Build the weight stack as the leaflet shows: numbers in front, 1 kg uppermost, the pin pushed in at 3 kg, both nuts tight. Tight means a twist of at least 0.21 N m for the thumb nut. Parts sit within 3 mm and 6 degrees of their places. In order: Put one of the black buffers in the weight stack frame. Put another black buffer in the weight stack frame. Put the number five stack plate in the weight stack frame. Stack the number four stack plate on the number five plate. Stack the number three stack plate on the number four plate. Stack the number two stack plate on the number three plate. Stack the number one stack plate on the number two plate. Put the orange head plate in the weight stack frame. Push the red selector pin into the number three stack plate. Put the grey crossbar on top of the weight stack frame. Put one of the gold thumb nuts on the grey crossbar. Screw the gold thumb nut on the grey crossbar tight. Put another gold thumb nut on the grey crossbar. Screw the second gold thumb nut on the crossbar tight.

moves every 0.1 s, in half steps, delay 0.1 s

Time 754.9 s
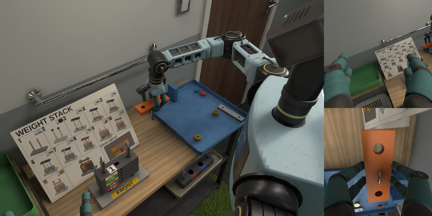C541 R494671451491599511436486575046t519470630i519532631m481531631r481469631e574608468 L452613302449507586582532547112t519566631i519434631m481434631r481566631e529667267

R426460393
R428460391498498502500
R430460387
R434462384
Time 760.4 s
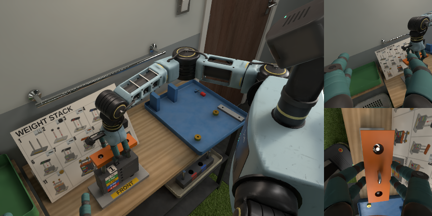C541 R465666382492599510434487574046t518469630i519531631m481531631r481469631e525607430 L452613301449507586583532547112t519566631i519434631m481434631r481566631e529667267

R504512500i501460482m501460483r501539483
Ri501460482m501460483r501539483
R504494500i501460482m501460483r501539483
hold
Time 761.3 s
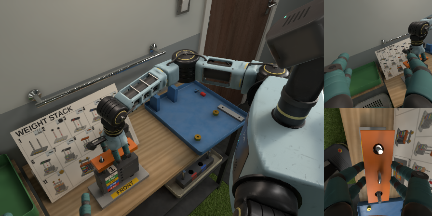C541 R465671382492599510434487574046t518469630i519531631m481531631r481469631e525609430 L452613301449507586583532547112t519566631i519434631m481434631r481566631e529667267

R504530500
R504528500
R504524500
R504512502
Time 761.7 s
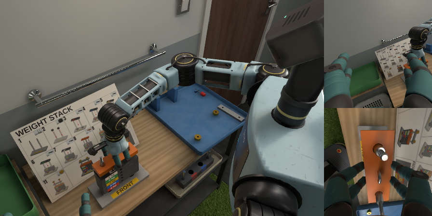C541 R465677382492599510434487574046t518469630i519531631m481531631r481469631e525612429 L452613301449507586583532547112t519566631i519434631m481434631r481566631e529667267

R504500502500500502500
hold
R504492500
hold
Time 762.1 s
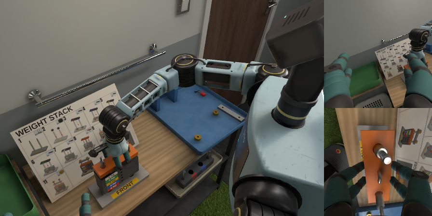C541 R465679382491599510434487574046t518469630i519531631m481531631r481469631e525613429 L452613301449507586583532547112t519566631i519434631m481434631r481566631e529667267

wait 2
R504504500
R504514502
R504514502
hold
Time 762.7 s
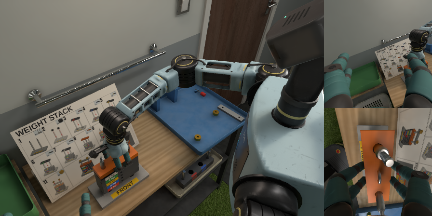C541 R465681382491599510434487574046t518469630i519531631m481531631r481469631e525614429 L452613301449507586583532547112t519566631i519434631m481434631r481566631e529667267

R502494500500500500500
hold
hold
hold
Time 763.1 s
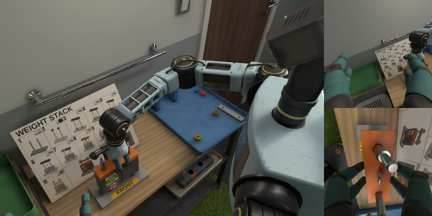C541 R465682382492599510434487574046t518469630i519531631m481531631r481469631e525615428 L452613301449507586583532547112t519566631i519434631m481434631r481566631e529667267

hold
R504498502t500519495i501469488m501469489r501531489
Rt500507499i500489498m500489498r500511498
Rt500499500i500501500m500501500r500499500
Rt500497500i500503500m500503500r500497500
Rt500495500i500504500m500504500r500495500
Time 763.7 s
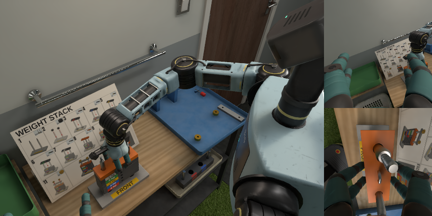C541 R465682382491599510434487574050t518468631i519533631m481533631r481468631e525615428 L452613301449507586582532547112t519566631i519434631m481434631r481566631e529667267

Rt500489500i500510500m500510500r500489500
Rt500491500r500491500
Rt500495500i500506500m500506500r500494500
Ri500502500m500502500
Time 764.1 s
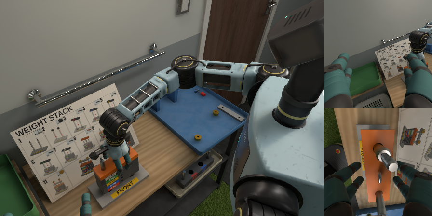C541 R465682382491599510434487574068t518458631i519542631m481542631r481459631e525615428 L452613301449507586583532547112t519566631i519434631m481434631r481566631e529667267

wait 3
R502482502t501513500i500488500m500488500r500512500
R502460502
R502434502t500512500i500488500m500488500r500512500
R504418500t500505500i500488500m500488500r500512500
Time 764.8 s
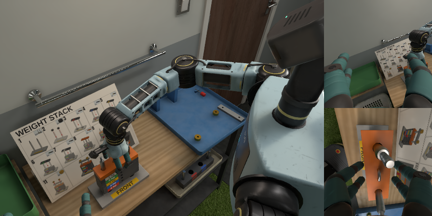C541 R465679382491599510434487574052t519467631i519535631m481535631r481465631e525614429 L452613301449507586583532547112t519566631i519434631m481434631r481566631e529667267

R504408502t500505500i500492499m500492499r500509499
R508408505498506500500t500508499i500489498m500489498r500511498
R522424525496526504500t500505500i500497500m500496500r500503500
R537444545495550510500t500504499i500493499m500493499r500507499
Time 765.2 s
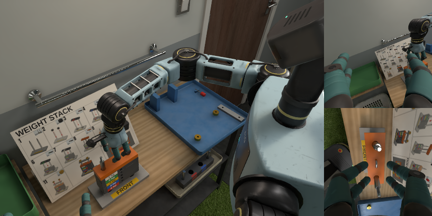C541 R465665382491599510435487575033t519474631i519524630m481524631r481477631e526607431 L452613301449507586583532547112t519566631i519434631m481434631r481566631e529667267

R553464562491570515500t500512496i500481493m500480493r500520493
R559478572489578517500t500500501i500501501m500502501r500498501
R561486574487582517500r500493502
R561490574487582517500
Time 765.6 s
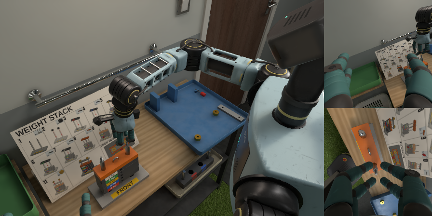C541 R472657391486599509465487593012t519483629i519512628m481511628r481489628e533604442 L452613301449507586583532547112t519566631i519434631m481434631r481566631e529667267

R561490572485582517500
R561490572483582517500
R563490574481582517500e585500562
R563492574481582515500i500501500
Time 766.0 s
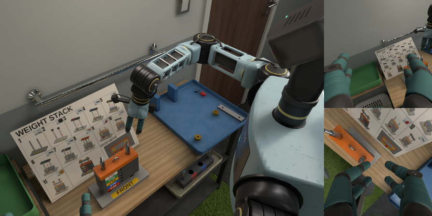C541 R482655403479597508513494599028t519478631i519522631m481522631r481478631e545605455 L452613301449507586583532547112t519566631i519434631m481434631r481566631e529667267

R563494574479582516500
R564498576477582514500
R564504578477582512500
R564510580476582508500
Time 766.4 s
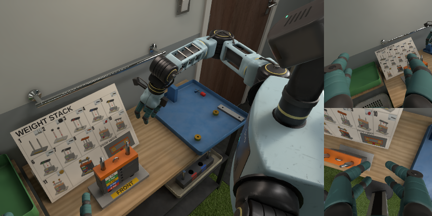C541 R492654416473596508557509582029t519478631i519522631m481523631r481478631e562605465 L452613301449507586583532547112t519566631i519434631m481434631r481566631e529667267

R566518584476580506500
R566524586476580504500
R569532589476580502500
R569538589476582498500
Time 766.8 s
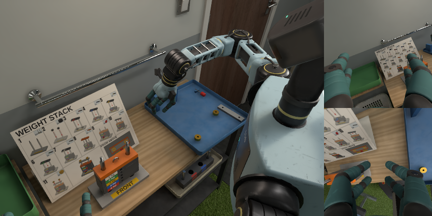C541 R503656430472596507587522544029t519478631i519523631m481523631r481478631e582607469 L452613302449507586583532547112t519566631i519434631m481434631r481566631e529667267

R571542589478582498500
R571544591478580496500
R571544591480580495500
R571544591480580495500
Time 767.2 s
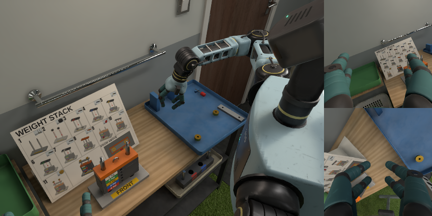C541 R514663446476597506597524495029t519478631i519523631m481523631r481478631e600606469 L452613302449507586583532547112t519566631i519434631m481434631r481566631e529667267

R571544591482582495500
R571544591484582495500
R571544591484582495500e547494483
R571544591486582495500e539496483
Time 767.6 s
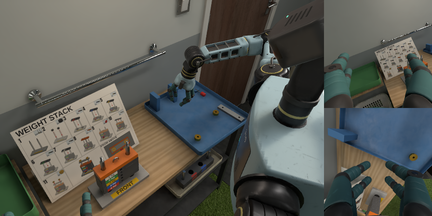C541 R526671462481598504583518448029t519478631i519523631m481523631r481478631e612604465 L453613302449507586583532547112t519566631i519434631m481434631r481566631e529667267

R569542591486582495500e533498486
R569542591487582493500e523500490
R571542591487582493500
R571544591489582493500
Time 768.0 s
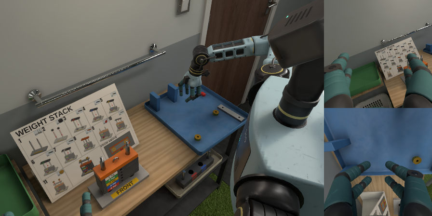C541 R538679477486599503549510413029t519478631i519523631m481523631r481478631e618603463 L453613302449507586583532547112t519566631i519434631m481434631r481566631e529667267

R571544591489584493500
R571544589491584493500
R569544589493584492500
R569542589495582492500
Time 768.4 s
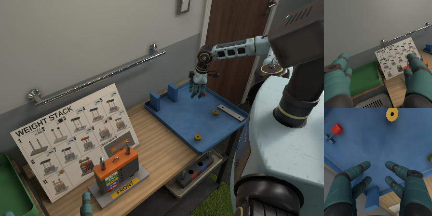C541 R550687493491600501502501400029t519478631i519523631m481523631r481478631e619603462 L453613302449507586583532547112t519566631i519434631m481434631r481566631e529667267

R569542591495582492500
R569542589495582492500
R564540582497576492500
R555534572500566494500
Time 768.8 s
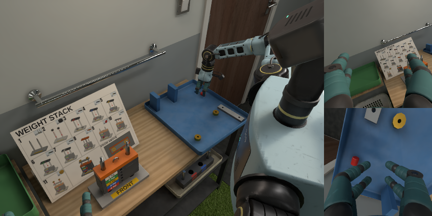C541 R562695509496600500455498411029t519478631i519523631m481523631r481478631e615604464 L453613302449507586583532547112t519566631i519434631m481434631r481566631e529667267

R542524555502550496500
R529516538502536496500
R515508519
hold
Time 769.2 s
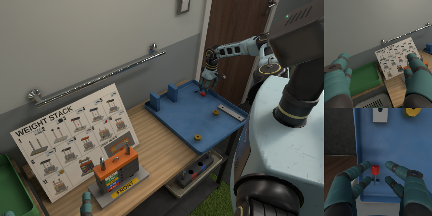C541 R570700520499600500427499431029t519478631i519523631m481523631r481478631e609607466 L453613302449507586582532547112t519566631i519434631m481434631r481566631e529667267

R502500500502502500500
hold
hold
R500498498500500500500
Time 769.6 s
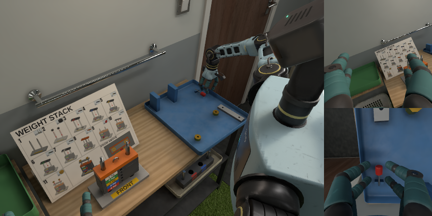C541 R570700521500600500425500434029t519478631i519523631m481523631r481478631e609607466 L453613302449507586582532547112t519566631i519434631m481434631r481566631e529667267

hold
hold
R500514496
R500530494
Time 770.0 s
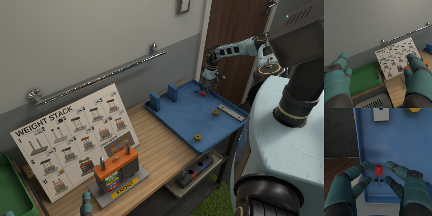C541 R570700521500600500425500434029t519478631i519523631m481523631r481478631e609607466 L453613302449507586582532547112t519566631i519434631m481434631r481566631e529667267

R500546494
R500550496
R500542498
R500532498500498500500
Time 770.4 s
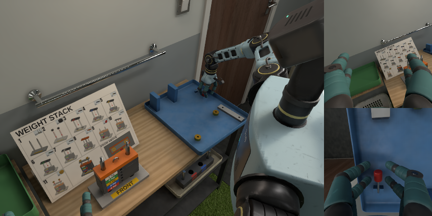C541 R570708521500600500425500434029t519478631i519523631m481523631r481478631e605609467 L453613302449507586583532547112t519566631i519434631m481434631r481566631e529667267

R502518498
hold
hold
hold
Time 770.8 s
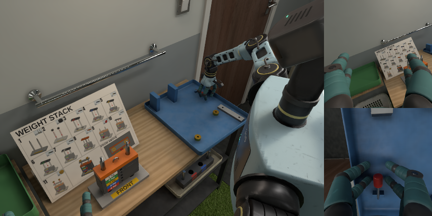C541 R570712521500600500425500433029t519478631i519523631m481523631r481478631e602611468 L453613302449507586582532547112t519566631i519434631m481434631r481566631e529667267

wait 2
R498498498
R498496496
hold
R500498496
R500498498
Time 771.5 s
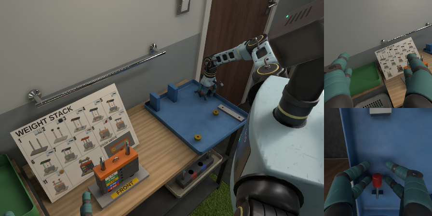C541 R570712520500600500425500433029t519478631i519523631m481523631r481478631e603611468 L453613302449507586582532547112t519566631i519434631m481434631r481566631e529667267

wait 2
Rt500506500i500495500m500494500r500505500
hold
Rt500506500i500495500m500494500r500505500
Rt500506500i500495500m500494500r500505500
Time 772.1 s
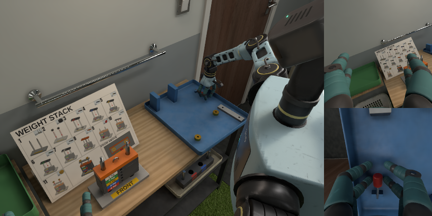C541 R569711520500600500425500433020t519483631i519519631m481518631r481481631e602611468 L453613302449507586582532547112t519566631i519434631m481434631r481566631e529667267

Rt500506500i500495500m500499500r500501500
Rt500506500i500495500
Rt500506500i500495500
Rt500506500i500495500
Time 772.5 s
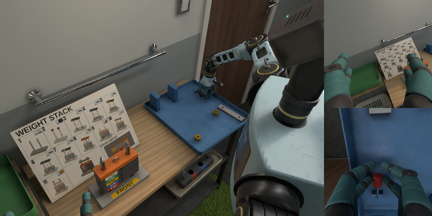C541 R569711520500600500425500433008t519490631i519513631m481518632r481482632e602611468 L453613302449507586582532547112t519566631i519434631m481434631r481566631e529667267

Rt500505500i500495500
Ri500495500
Ri500495500
Rt500503498i500496498m500494498r500505498
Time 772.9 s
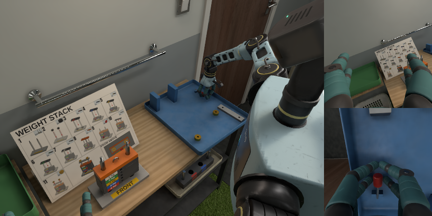C541 R569711520500600500425500433000t519495632i519509632m481518632r481482632e602611468 L453613302449507586582532547112t519566631i519434631m481434631r481566631e529667267

R502492498t500505497i500494496m500492497r500508497
R502476498t500504498i500496497m500493498r500506498
R502456498
R502432498
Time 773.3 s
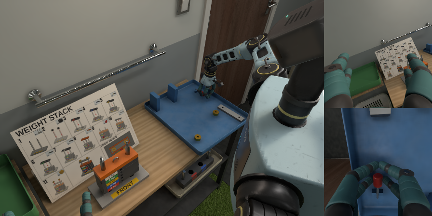C541 R570709520500600500425500433000t519496631i519508631m481517631r481483631e603611468 L452613302449507586582532547112t519566631i519434631m481434631r481566631e529667267

R502422498
R500428498
R500448498
R500472498
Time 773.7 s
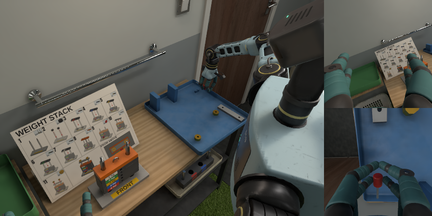C541 R570698520500600500425500433000t519496631i519508631m481517631r481483631e609607466 L453613302449507586582532547112t519566631i519434631m481434631r481566631e529667267

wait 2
Rt500502499
Ri500496499
hold
R497498488500492500500
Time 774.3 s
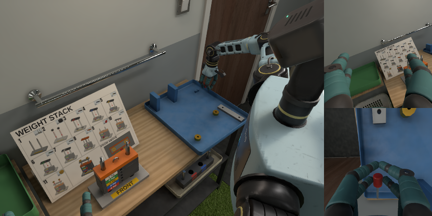C541 R570696520500600500425500433000t519495631i519508631m481517631r481483631e611606466 L453613302449507586582532547112t519566631i519434631m481434631r481566631e529667267

R492498476500480500500i500496498
R483496457500460500500
R476496440500442500500e525496490
R471496426500426500500e527496488 Le500500502
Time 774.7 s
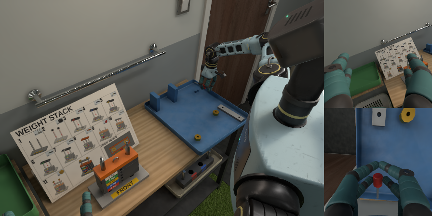C541 R568695516500600500436500423000t519495631i519508631m481517631r481483631e612605465 L453613302449507586582532547112t519566631i519434631m481434631r481566631e529667267

R468498418500418500500e525498488
R466498414498416502500
R466500412498414500500i500497499
R464498412498414500500
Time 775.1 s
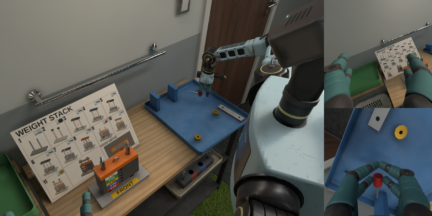C541 R562695502500600500478500402000t519495631i519508631m481517631r481483631e617604463 L453613302449507586582532547112t519566631i519434631m481434631r481566631e529667267

R464496412500414500500
R466496412500414500500
R466496412498414502500
R466498414498414500500i500497498
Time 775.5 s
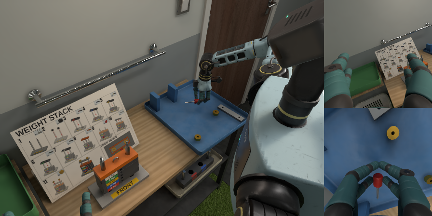C541 R556695488500600501529500404000t519495631i519509631m481517631r481483631e618603463 L452613302449507586582532547112t519566631i519434631m481434631r481566631e529667267

R466500414498414500500
R464498414500414500500
R466498412498416502500
R466498412498416500500
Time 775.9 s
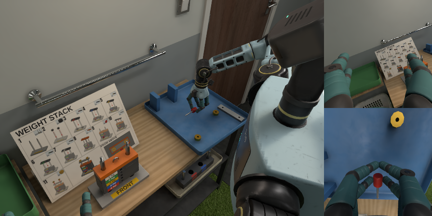C541 R550695473500600500572500431000t519496631i519509630m481517631r481483631e616603463 L452613302449507586582532547112t519566631i519434631m481434631r481566631e529667267

R466498412498414500500
R466498414500414500500
R466498414500414502500
R466498414498414502500
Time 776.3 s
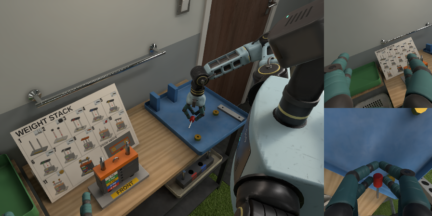C541 R544695458500600500597500475000t519496631i519509630m481517631r481483631e612605465 L452613302449507586582532547112t519566631i519434631m481434631r481566631e529667267

R466498414498414500500
R466498414498416500500
R466498414500416500500
R466498414500416502500e435524511
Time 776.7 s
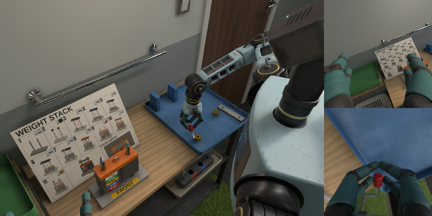C541 R538695444500600500597500525000t519496631i519509630m481517631r481483631e605608467 L452613302449507586582532547112t519566631i519434631m481434631r481566631e529667267

R466498412500414502500e428522509
R466498414500414500500
R466498414500414500500
R466498414498414500500
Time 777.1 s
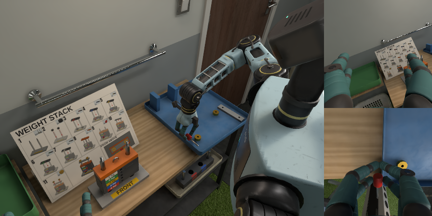C541 R532695429500600500572500570000t519496631i519509630m481517631r481483631e593613469 L452613302449507586582532547112t519566631i519434631m481434631r481566631e529667267

R464498414498414500500
R464498416498414500500
R462498418500416502500
R462498420500416502500
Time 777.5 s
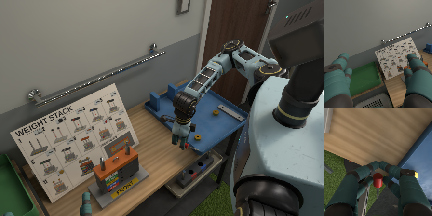C541 R525695415501600500528500596000t519496631i519509630m481517631r481483631e578617468 L452613302449507586582532547112t519566631i519434631m481434631r481566631e529667267

R462498422498414502500e410508470
R461498427498414500500
R459498429498414500500
R457498431500416500500
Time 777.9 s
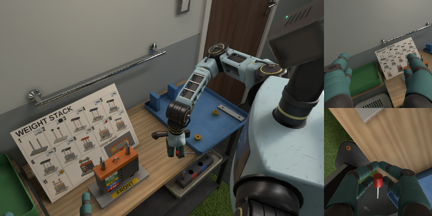C541 R518694402500600500478500597000t519496631i519509630m481517631r481483631e562619463 L452613301449507586582532547112t519566631i519434631m481434631r481566631e529667267

R457498433500414502500i500496499
R455498435498414502500
R455498437498414502500
R453498437498414502500
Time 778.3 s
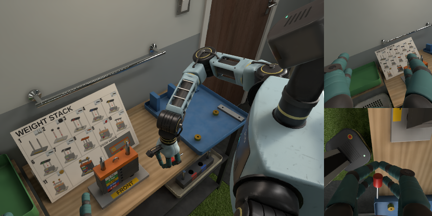C541 R510694390501600500433500574000t519496631i519509631m481517631r481483631e548620455 L452613301449507586582532547112t519566631i519434631m481434631r481566631e529667267

R456498439500414502500
R455498437500414502500
R456500439500414500500
R454498439498414500500
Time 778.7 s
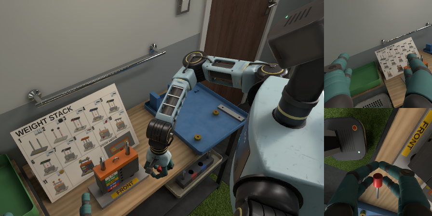C541 R502694379500600500405500532000t519496631i519509631m481517631r481483631e538620446 L452613301449507586582532547112t519566631i519434631m481434631r481566631e529667267

R454498439498414502500
R454498439498414502500
R455498437498414502500
R456498439498418502500
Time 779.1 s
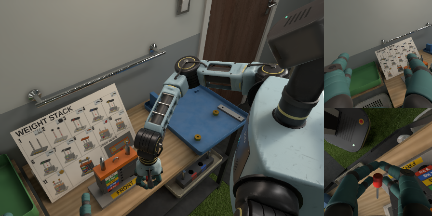C541 R494694369501600500402501481000t519496631i519509631m481517631r481483631e530619435 L452613301449507586582532547112t519566631i519434631m481434631r481566631e529667267

R458498443498422502500
R467498454500434502500
R476498466500450502500
R487498481500470502500
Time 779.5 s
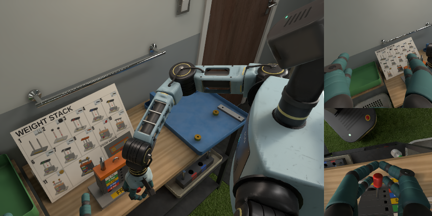C541 R487694359501600500419501441000t519496631i519509631m481517631r481483631e524619424 L452613301449507586582532547112t519566631i519434631m481434631r481566631e529667267

hold
hold
hold
hold
hold
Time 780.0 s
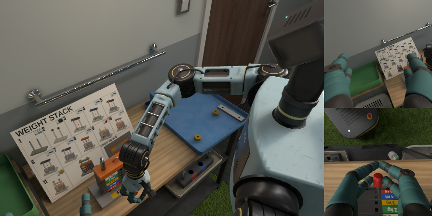C541 R486694358500600500425500434000t519496631i519509631m481517631r481483631e523619421 L452613301449507586583532547112t519566631i519434631m481434631r481566631e529667267

hold
R504500504
hold
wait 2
R497498510500496500500
